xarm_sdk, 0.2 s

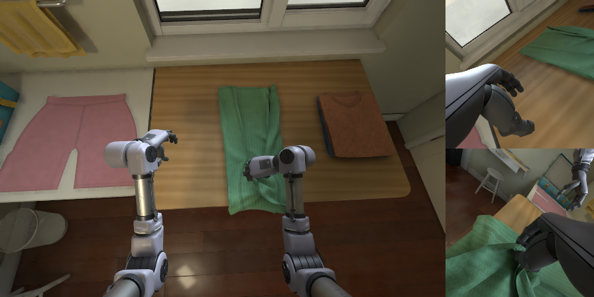R 388 -135 70, -1 11 -99, -4 99 11, 0, tips 15 45 121, 22 59 124, 5 60 125, -11 55 122, -30 56 110. L 491 192 148, -5 -16 -99, -95 30 0, 59, tips 15 -10 124, 24 -84 126, 5 -84 125, -14 -84 122, -36 -84 110. Base. Camera 216 -2 847, 36 -1 -93, -4 -100 0
right.set_servo_cartesian([387.5, -134.7, 70.4, 173.8, -0.3, -177.8])
right.set_gripper_position(0)
right.move_thumb(15.1, 45.0, 121.1)
right.move_index(21.5, 59.1, 124.4)
right.move_middle(5.0, 59.7, 124.6)
right.move_ring(-11.5, 55.4, 121.9)
right.move_little(-30.0, 56.3, 109.5)
left.set_servo_cartesian([490.7, 191.7, 147.7, 179.8, -9.6, -107.3])
left.set_gripper_position(523)
left.move_thumb(15.3, -9.7, 124.4)
left.move_index(23.8, -83.6, 125.5)
left.move_middle(5.0, -83.7, 125.2)
left.move_ring(-14.1, -83.9, 121.6)
left.move_little(-35.9, -84.2, 109.5)
base.move(0.0, 0.0, 0.0)

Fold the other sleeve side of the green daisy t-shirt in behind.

right.set_servo_cartesian([387.2, -125.8, 59.3, 174.3, 0.3, -177.5])
right.move_thumb(19.2, 68.8, 108.1)
right.move_index(20.5, 42.2, 117.4)
right.move_middle(5.0, 51.2, 121.1)
right.move_ring(-11.6, 55.7, 122.0)
right.move_little(-30.2, 56.2, 109.5)
left.set_servo_cartesian([490.8, 191.4, 147.7, 179.9, -9.7, -107.3])
left.set_gripper_position(524)
left.move_thumb(15.4, -9.4, 124.4)
left.move_index(23.6, -83.2, 125.6)
left.move_middle(5.0, -83.8, 125.3)
left.move_ring(-14.0, -83.7, 121.6)
left.move_little(-35.6, -84.0, 109.5)
base.move(0.0, -0.1, 0.0)
